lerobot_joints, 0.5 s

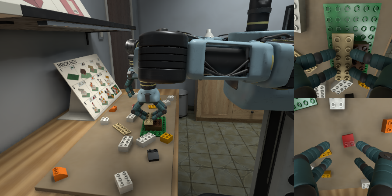R joints 100 34 -98 92 -82 87 -117, 501 -126 894, 0 1 -100, 99 -11 0, 47, tips 18 -31 131, 19 32 131, -19 31 131, -19 -32 131. L joints 98 29 -102 109 -86 80 -96, 411 54 845, 0 0 -100, -100 -9 0, 20, tips 19 18 108, 19 -18 108, -19 -18 108, -19 18 108. Torso joints 598. Base. Camera 285 691 1157, 19 -93 -32, -98 -19 -4
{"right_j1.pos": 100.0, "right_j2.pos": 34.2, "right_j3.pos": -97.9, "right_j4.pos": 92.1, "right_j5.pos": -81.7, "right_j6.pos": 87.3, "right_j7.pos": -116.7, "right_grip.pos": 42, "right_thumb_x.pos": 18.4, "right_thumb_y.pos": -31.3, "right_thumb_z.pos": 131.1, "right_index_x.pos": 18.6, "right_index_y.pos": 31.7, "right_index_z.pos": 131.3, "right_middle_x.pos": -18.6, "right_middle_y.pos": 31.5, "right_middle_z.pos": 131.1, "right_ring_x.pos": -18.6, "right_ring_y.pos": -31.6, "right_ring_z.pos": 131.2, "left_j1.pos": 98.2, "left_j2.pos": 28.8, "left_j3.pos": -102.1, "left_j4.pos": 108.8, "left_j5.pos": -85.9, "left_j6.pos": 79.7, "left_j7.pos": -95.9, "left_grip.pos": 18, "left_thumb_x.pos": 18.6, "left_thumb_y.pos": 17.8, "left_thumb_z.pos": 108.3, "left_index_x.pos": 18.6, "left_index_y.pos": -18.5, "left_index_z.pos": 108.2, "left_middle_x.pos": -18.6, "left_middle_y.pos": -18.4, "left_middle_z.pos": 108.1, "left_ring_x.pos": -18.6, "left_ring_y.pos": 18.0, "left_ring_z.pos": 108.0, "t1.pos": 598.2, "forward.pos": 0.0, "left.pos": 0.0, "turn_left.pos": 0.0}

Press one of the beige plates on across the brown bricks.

{"right_j1.pos": 100.0, "right_j2.pos": 34.2, "right_j3.pos": -97.9, "right_j4.pos": 92.1, "right_j5.pos": -81.7, "right_j6.pos": 87.3, "right_j7.pos": -116.7, "right_grip.pos": 41, "right_thumb_x.pos": 18.4, "right_thumb_y.pos": -31.8, "right_thumb_z.pos": 131.1, "right_index_x.pos": 18.6, "right_index_y.pos": 31.4, "right_index_z.pos": 131.3, "right_middle_x.pos": -18.6, "right_middle_y.pos": 31.4, "right_middle_z.pos": 131.2, "right_ring_x.pos": -18.6, "right_ring_y.pos": -31.5, "right_ring_z.pos": 131.7, "left_j1.pos": 98.4, "left_j2.pos": 30.3, "left_j3.pos": -102.3, "left_j4.pos": 109.8, "left_j5.pos": -86.1, "left_j6.pos": 79.8, "left_j7.pos": -95.8, "left_grip.pos": 5, "left_thumb_x.pos": 18.6, "left_thumb_y.pos": 14.8, "left_thumb_z.pos": 107.3, "left_index_x.pos": 18.6, "left_index_y.pos": -15.3, "left_index_z.pos": 106.5, "left_middle_x.pos": -18.6, "left_middle_y.pos": -15.1, "left_middle_z.pos": 106.3, "left_ring_x.pos": -18.6, "left_ring_y.pos": 16.0, "left_ring_z.pos": 108.0, "t1.pos": 598.2, "forward.pos": 0.0, "left.pos": 0.0, "turn_left.pos": 0.0}
